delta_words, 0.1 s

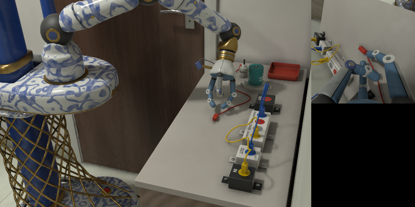R 168 668 1152, -24 77 -59, 30 63 71, 28, tips 0 28 103, 16 9 147, -17 9 147. Base. Camera 712, -3 49 87, 100 6 0

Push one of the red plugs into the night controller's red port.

R left 5 down 4 near 10 ccw 1 open 1i500500500m500500500
